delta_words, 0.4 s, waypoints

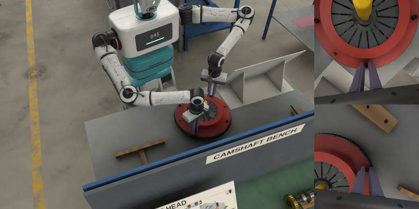R 130 1141 808, 0 100 0, -80 0 -60, 12. L 247 1141 1047, 0 100 0, -94 0 33, 12. Base. Camera 1203, -4 75 66, 100 5 0

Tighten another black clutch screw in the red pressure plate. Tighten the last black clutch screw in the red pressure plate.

R left 1 up 1 cw 41 close 11 L near 1 cw 47 close 12 B500500500
